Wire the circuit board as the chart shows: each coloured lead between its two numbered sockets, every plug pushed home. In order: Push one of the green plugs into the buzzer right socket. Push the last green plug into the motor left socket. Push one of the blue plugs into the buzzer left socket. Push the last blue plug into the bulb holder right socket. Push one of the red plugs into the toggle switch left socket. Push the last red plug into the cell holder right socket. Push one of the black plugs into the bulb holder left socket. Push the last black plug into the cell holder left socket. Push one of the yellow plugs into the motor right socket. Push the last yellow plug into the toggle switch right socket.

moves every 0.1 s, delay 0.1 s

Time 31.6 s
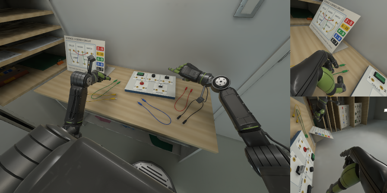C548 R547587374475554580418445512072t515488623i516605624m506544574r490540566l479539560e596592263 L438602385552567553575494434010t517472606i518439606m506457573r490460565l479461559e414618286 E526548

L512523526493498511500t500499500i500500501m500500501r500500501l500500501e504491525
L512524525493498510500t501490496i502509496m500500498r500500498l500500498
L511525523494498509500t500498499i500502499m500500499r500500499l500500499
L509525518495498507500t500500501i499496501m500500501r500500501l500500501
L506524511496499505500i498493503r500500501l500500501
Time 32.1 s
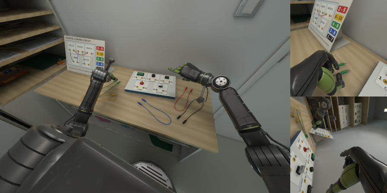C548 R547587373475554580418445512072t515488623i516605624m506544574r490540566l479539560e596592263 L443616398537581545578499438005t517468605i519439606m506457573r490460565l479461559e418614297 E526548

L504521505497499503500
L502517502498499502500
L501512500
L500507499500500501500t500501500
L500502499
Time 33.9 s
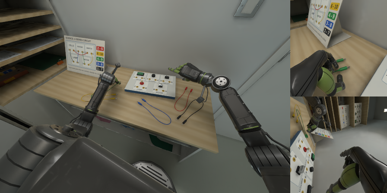C548 R547587373475554580418445512072t515488623i516605624m506544574r490540566l479539560e596592263 L443626402533584543579500438010t517471606i518435608m506457575r490460566l478461559e421616298 E526548

L497510515
L498513512501499500500e503498506
L499515508
L499513504
L500511500
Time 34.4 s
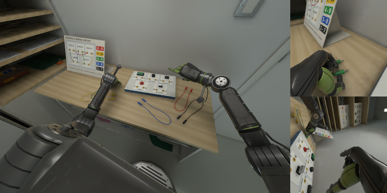C548 R547587373475554580418445512072t515488623i516605624m506544574r490540566l479539560e596592263 L442634409533584544579500439010t517471606i518435608m506457575r490460566l478461559e423615301 E526548

L500508498
L500504499t500495500i500505500
L500501499
Li501505500
Li501505500
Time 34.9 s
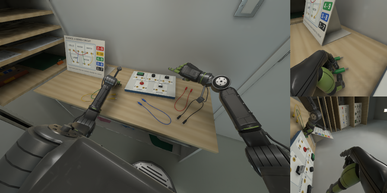C548 R547587373475554580418445512072t515488623i516605624m506544574r490540566l479539560e596592264 L442636409533584544580501439003t518467606i518440608m506457574r490460566l478461559e424615300 E526548

Li501505500
Lt500499500i500503500
Lt500501500i500501499m500500499
Lt500497498i500503497m500500497r500499498l501500498
Lt500494497i501506496r500500497
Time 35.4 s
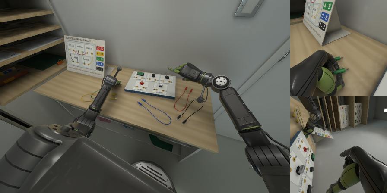C548 R547587373475554580418445512072t515488623i516605624m506544574r490540566l479539560e596592263 L442636409533584544580501439002t518466606i519443607m506457573r490460566l479461559e424615300 E526548

Lm500500497l501500497
Lt500493497i501507497m500500497r500500497
Lt501493497m500500497r500500497l501500497
Lm500500497r500500497
Lm500500497r500500497l500500498
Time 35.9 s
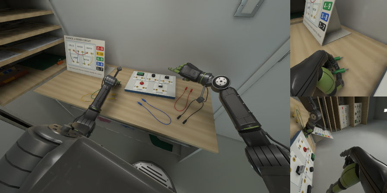C548 R547587373475554580418445512072t515488623i516605624m506544574r490540566l479539560e596592263 L442636409533584544580501439000t518465605i519444607m506456568r490460561l479461555e424615300 E526548

Lm500500497r500499497l500500498
L501499499
L501493499501501501500m500500497r500499498l500499498
L502485499502503502500
L504475499504506503500t500496498i501505498m500499498r500499498
L507467499506509505500t500498499i500503499l500499499
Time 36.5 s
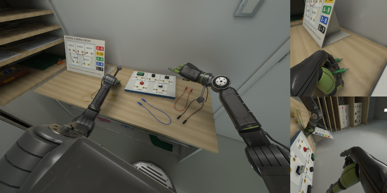C548 R547587373475554580418445512072t515488623i516605624m506544574r490540566l479539560e596592263 L442633409533584544578503437000t518465605i519444607m507456564r490459558l479460552e423615300 E526548

L514459499510514509500m500499500r499498499l500499500
L520454499514519512500m500500501r499499500e482489501
L526457500516521515500r500499501e481487501
L530462500517523517500t500497499i501504498
L533470500517523518500t500496498i501505497
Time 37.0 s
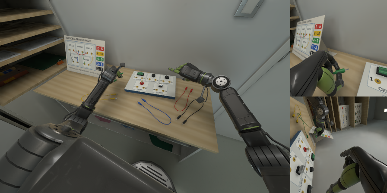C548 R547587373475554580418445512072t515488623i516605624m506544574r490540566l479539560e596592263 L453610410529579554546538420001t518465606i518443608m507456564r490457557l478459552e414609301 E526548

L535475500517523520500t500495498i501506497m500499499r500500499l500500499
L537480500517523522500t501494497
L538485500517523523500t501493497i501507497l500499499
L540490500517522524500m500500499
L539494500516521525500t501492496i502508496
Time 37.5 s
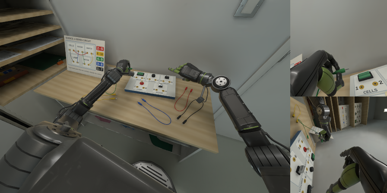C548 R547587373475554580418445512072t515488623i516605624m506544574r490540566l479539560e596592263 L473600411523571567490570429001t518465606i519444608m507455563r490457556l478458551e410603305 E526548

L539496500514520525500
L539498500513519526500
L540499500513518528500
L541500500512518529500
L540502500511517529500
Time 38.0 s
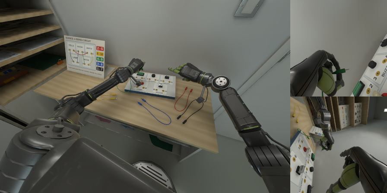C548 R547587373475554580418445512072t515488623i516605624m506544574r490540566l479539560e596592263 L494600412513563577434563459001t518465606i520444608m507455563r490457556l478458551e413591317 E526548

L539504500510516529500
L541507500509515530500
L540510500508514531500
L534516499506512528500
L526520499505510524500
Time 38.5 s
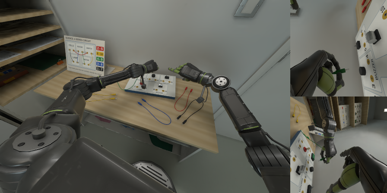C548 R547587373475554580418445512072t515488623i516605624m506544574r490540566l479539560e596592263 L513604413503555584404525487001t518465606i520444608m507455563r490457556l478458551e423579328 E526548

L516523499503507517500
L510521499502505512500
L504517498501503507500t501493497i500507497r499499499
L502510498500502503500t501495498i500504498
L500505498t501496498i500504498m500500501r499500500
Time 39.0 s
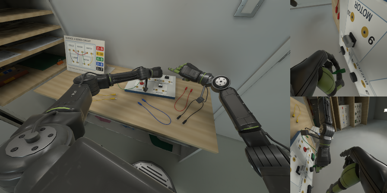C548 R547587373475554580418445512072t515488623i516605624m506544574r490540566l479539560e596592263 L519615413498551586400500497001t518465606i519444608m507455563r490457556l478458551e433575332 E526548

Lr500501501l501501501
Lm500501502
Lt500496499r500500501
L501499499
L502502500500500499500
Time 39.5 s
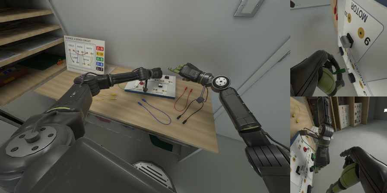C548 R547587373475554580418445512072t515488623i516605624m506544574r490540566l479539560e596592263 L519616413498552586400500498001t518466606i519444608m507456565r490458557l478459552e433576332 E526548

L502506500500500497500
L501506499e503504500
L501504499
L501503499
L501505498
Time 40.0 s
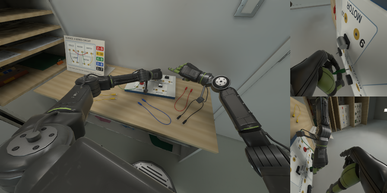C548 R547587373475554580418445512072t515488623i516605624m506544574r490540566l479539560e596592263 L520619414500552586400503498001t518466606i519444608m507456565r490458557l478459552e434577332 E526548

hold
L500501499
L500500499
hold
Lt501496498l500500501
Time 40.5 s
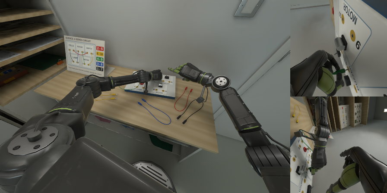C548 R547587373475554580418445512072t515488623i516605624m506544574r490540566l479539560e596592263 L520620414500552586400503498001t518466606i519444608m507456565r490458557l478459552e434578332 E526548

Li500504498
Lt501493497i500506497
L500500499t502489494i502510494
Lt502484491i503514491l501500500
L500501499t502482489i503516489m500499499r500500499l501500499
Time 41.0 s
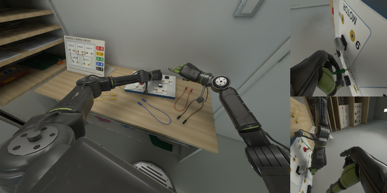C548 R547587373475554580418445512072t515488623i516605624m506544574r490540566l479539560e596592263 L520620414500552586400503498000t518465606i520444608m507456565r490457557l478459553e434578332 E526548

L499503499t502481489i502517488
L499503499m500499498
L499504499t504482489r500499499l500499499
L499506499
L499508499
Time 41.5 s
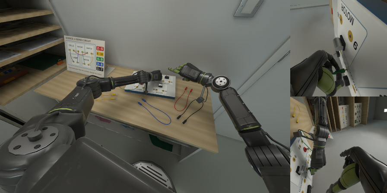C548 R547587373475554580418445512072t515488623i516605624m506544574r490540566l479539560e596592263 L520621414500551586400503498001t518465606i519444608m507455563r490457556l478458551e434579332 E526548

L499508499
L499509499
L499510499
L499511498499499500500
L499512498
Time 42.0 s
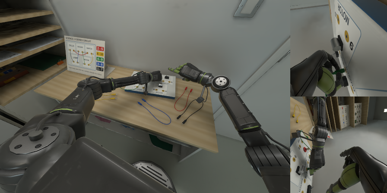C548 R547587374475554580418445512072t515488623i516605624m506544574r490540566l479539560e596592264 L520623414500551586400504497000t517465606i518444608m507455563r490457556l478458551e435581332 E526548

L499509499
L499510498
hold
hold
Rt500511501i499489501 L499505498
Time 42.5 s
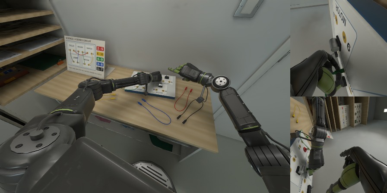C548 R547587374475554580418445512072t515488623i516605624m506544574r490540566l479539560e596592264 L520623414500551586400504497000t517465606i518444608m507455563r490457556l478458551e435582332 E526548

L499501498t504486493i503514492
Rt500513501i500487501 L499500498t501495498i501505498
Rt500510497i500487490 Lt500501500i500499500
Rt500511491i500487486 L499500499t500504500i500497500
Rt501513483i501489484 Lt500506500i499495500
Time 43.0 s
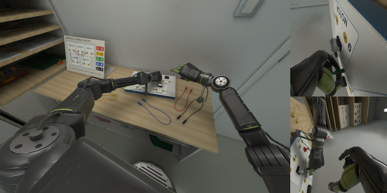C548 R547587373475554580418445512041t515507622i515582617m506544574r490540566l479539560e596592263 L520623413499552585400504497002t516466606i518442609m507455563r490457556l478458551e434581331 E526548

Rt501509485i502491490 Lt500510501i499489499m500501505r500502503l501502502
Rt501511490i502490496 Lt500505501i498489499m500502507r500501503l500501503
Rt500511496i501490499 Li499494499m500501508r500502506l501502506
R501498496500500501500t501511499i501495500 L501496497i500499500m500500506r500501503l500501503
R502499488500501504500t501509500i501495500 L500488493500498497500t501500500i500502500m500500505r500500502
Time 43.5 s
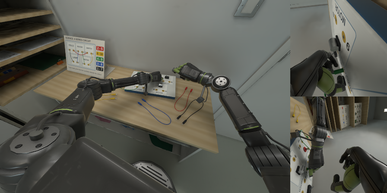C548 R547587373475554580418444512017t517524606i517569608m506544574r490540566l479539560e596592263 L520624413499552585400504497014t517473607i517432608m507456571r490459562l479460556e434581331 E526548

R503501478500502508500t500499500i500497499 L498477490499495493500r500500502l500500502
R504502467499503512500t500503498i501490496m500500498r500500498l500500498 L493470487498491487500
R505502460499504514500t500499500i500498500m501500500r500499500l501500500 L489466487497486482500r500500502
R505502457499503514500t500502500m500500501r500500501e514520458 L483467491497482477500r500500502l500500502
R505502459499502514500t500501500i500499501m500500501r500500501l500500501e512516460 L478471495497479474500
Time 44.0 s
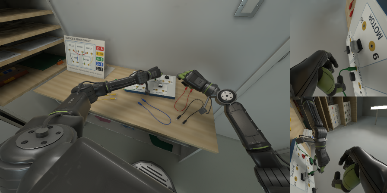C548 R549588356468550581432429517011t517527606i518564607m507543574r490540566l479539559e603602246 L515609408497556583407530477014t517473607i517433608m507457574r490459564l478460558e426587326 E526548

R504502465498502512500t501510496i502491496m500500498r500501498l500500498e507514466 L473477499497476472500l501500501
R503502473498502509500t500503499i500498499m500500499r500500499l500500499e503511473 L471482501497475471500r500501501
R502501481499501506500t500500501i499504501m500500501r500500501l500500501e501507482 L470486502498474471500e504526484
R501500488l500500501 L470489502498474472500r500501501
R501500494500500501500r500500501 L469492502498474473500l500501500
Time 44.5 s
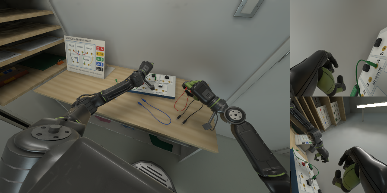C548 R550589343463547581444420521008t517531606i518564607m506543574r490540566l478539560e606606233 L499600408493564577454566441014t517473607i517433608m507457574r490460566l479460559e426601317 E526548

L469494502498474474500
R500499499 L469496502498473474500
L468497502498472475500t500498500
L467499501499471475500t500496499i501504499m500500499r500500499e524513495
L467500501499471475500t500498500i500503500m499500500r500499500e525509498
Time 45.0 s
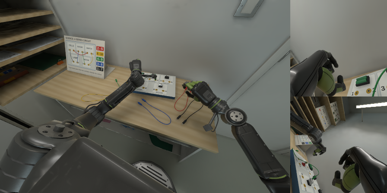C548 R550589343463546581444420521009t517530606i518565607m506543574r490540566l478539559e606607232 L481599409489570570521571432012t517472607i517434607m507457574r490460566l479461559e435611312 E526548

L466501502499470475500t500495498i501505498m500500499r500500499e527506500
L466502502499470475500t500501500i500500501m500500501r500500501
L468505502499471477500t500497499i500504499m500500499r500500499l500500499
L469507502499471478500t500502501i500499501m500500501r500500501l500500501
L468510502500470478500
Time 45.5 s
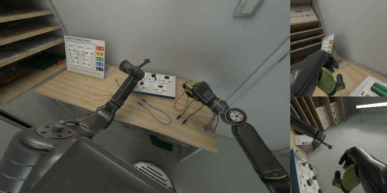C548 R550589343463546581444420521009t517530606i518565607m506543574r490540566l478539559e606607232 L463602410487577563579546460006t517469606i518438607m506457573r490460565l478461559e449612313 E526548

L467514502500470479500
L468519502500471480500e516488512
L469523502500472481500
L473526502500475484500
L480527501500479487500
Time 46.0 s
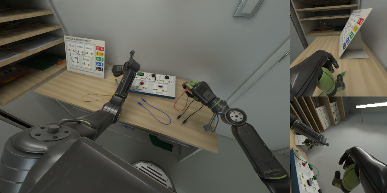C548 R550589343463546581444420521009t517530606i518565607m506543574r490540566l478539559e606607232 L446613411485582556599513508009t517471606i518436608m506457574r490460566l478461560e457607318 E526548

L488526500500484490500
L492523499500488492500
L496517499500493495500
L499509500500496498500
L500504499
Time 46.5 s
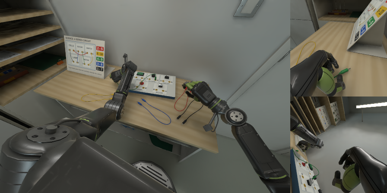C548 R550589343463546581444420521009t517530606i518565607m506543574r490540566l478539559e606607232 L442625411485584553596500528009t517471606i518436608m506457574r490460566l478461560e460604320 E526548

L500500499
hold
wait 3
R499499499 L499499499
hold
hold
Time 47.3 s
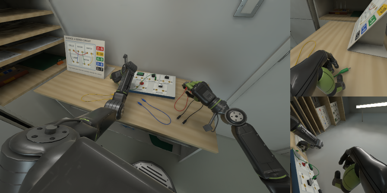C548 R550589343463546581444420521009t517530606i518565607m506543574r490540566l478539559e606607232 L442625411484584552596501528009t517471606i518436608m506457574r490460566l478461560e460604320 E526548

hold
L495504504500498499500
L489510508500497499500
L487515510500496500500
L489517508500497500500
L493516504500498499500
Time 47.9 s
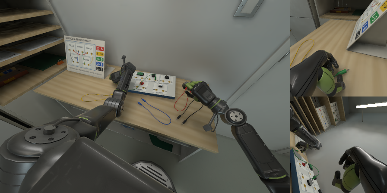C548 R550589343463546581444420521009t517530606i518565607m506543574r490540566l478539559e606607232 L438631415482584551595500532009t517471606i518436608m506457574r490460566l478461560e459600323 E526548

R500499498 L498514500
L500510499
L501506499t500495500i500505500
L500502499
Li500505500
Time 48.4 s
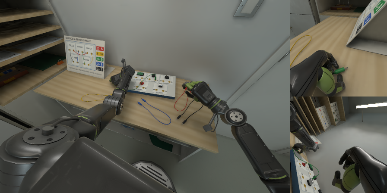C548 R550589343463546581444420521009t517530606i518565607m506543574r490540566l478539559e606607232 L437637416482584551594499533006t518469606i518438608m506457574r490460567l478461560e459600324 E526548

Li501505500
Lt500498500i501505500
Lt500502500i500501500
Lt500499498i500502498m500500499r500500499l501500499
Lt500496497i500504497m500500497r500500497l501500497
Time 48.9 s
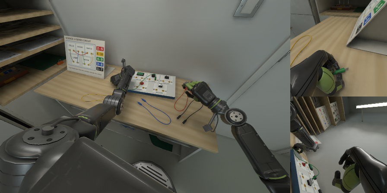C548 R550589343463546581444420521009t517530606i518565607m506543574r490540566l478539559e606607232 L437637416482584551594500533002t518467606i519443608m506457574r490460566l478461560e459599324 E526548

Lt500493497i501506497
L501501499501500500500m500500497r500500497l501500497
Lt500493498i501507497m500500497r500500497l501500497
Lt501493497m500500497r500500497
Lm500500497r500500497l500500498
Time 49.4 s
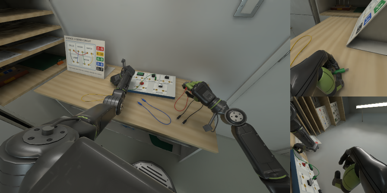C548 R550589343463546581444420521009t517530606i518565607m506543574r490540566l478539559e606607232 L437637416482584551594500533000t517465605i519444607m507457570r490460562l479461556e459600324 E526548

Lm500500497r500500497l500500498
L501495499500502501500
L501488499500505502500m500500497r500499497l500499498
L503476498500510505500t501495498i501506497m500500497
L506468496500515508500t501497499i501504498r500499498
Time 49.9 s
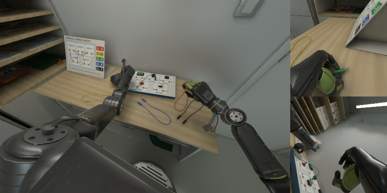C548 R550589343463546581444420521009t517530606i518565607m506543574r490540566l478539559e606607232 L437634416483584552596502528000t518465605i519444607m507457565r490460558l479460553e458603321 E526548

L511463494500521512500t501498500i501503499m500499499r500499499l500499499
L515462492500526515500t501497499i501504498r500498499
L519463490500530517500t501496498i501505498l500499499e475519481
L522466490500532518500t500494497m500499499l500499499e470516482
L524472490501532518500i501506497r499499499e469513483
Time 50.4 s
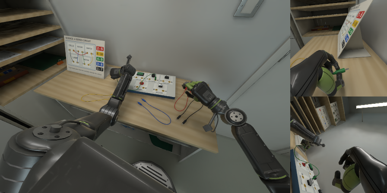C548 R550589343463546581444420521009t517530606i518565607m506543574r490540566l478539559e606607232 L444615413487580559595527484001t518466606i519444608m507456564r490458557l478459551e447613312 E526548

L525476489502532519500t501493497i501507496e468509484
L526479488502532519500t501493497e465505485
L527483488503532520500t501492497i501508496e463500487
L528487488504532520500e461496489
L529488488504532520500e460490492
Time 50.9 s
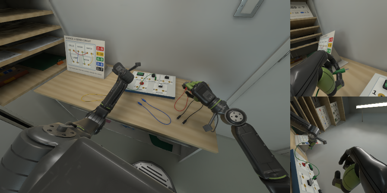C548 R550589343463546581444420521009t517530606i518565607m506543574r490540566l478539559e606607232 L457604408495575566561554442001t518465606i519444608m507455563r490457556l478458551e432615306 E526548

L530491487504532521500e460485495
L530493487505531521500e462480497
L530496487506531521500e465477500
L531496487507531521500e468473503
L532498487507531521500e472469507
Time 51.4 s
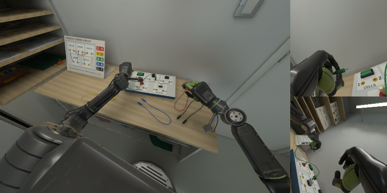C548 R550589343463546581444420521009t517530606i518565607m506543574r490540566l478539559e606607232 L475600401507569572488572432001t518465606i519444608m507455563r490457556l478458551e409604304 E526548

L532498487508531522500e477466511
L532499487509530522500e482465514
L532499487510529522500e488463517
L531500487510528521500
L530500488511527520500
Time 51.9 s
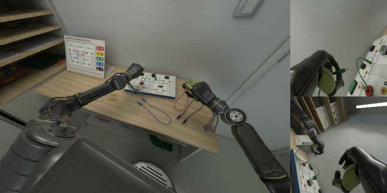C548 R550589343463546581444420521009t517530606i518565607m506543574r490540566l478539559e606607232 L494600394520563575429562467001t518465606i519444608m507455563r490457556l478458551e402586311 E526548

L527501490510524518500
L524501491509521516500
L522502491509519515500
L522503491510519514500
L523506490510518514500
